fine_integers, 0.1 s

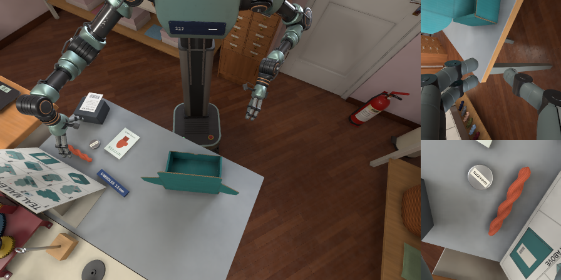R 470 -552 119, 0 0 -100, 100 -9 0, 126, tips 0 -92 134, 12 91 136, -12 91 136. L 396 239 167, 72 -34 -60, -64 0 -77, 30, tips 0 24 146, 12 -23 147, -12 -23 147. Base. Camera 881 -21 914, -44 8 -90, 5 100 7
46959,-55190,11930,23167,21202,2,12610,0,-9196,13412,1152,9081,13556,-1152,9063,13555,39592,23878,16658,-16333,19244,-11471,2995,0,2408,14587,1152,-2304,14674,-1151,-2291,14695,0,0,0

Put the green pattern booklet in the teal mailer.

46967,-55261,11917,23172,21200,0,12610,0,-9209,13386,1152,9054,13501,-1151,9052,13525,39570,23895,16670,-16316,19259,-11461,3011,0,2418,14584,1152,-2317,14668,-1152,-2304,14690,1000,5633,-333
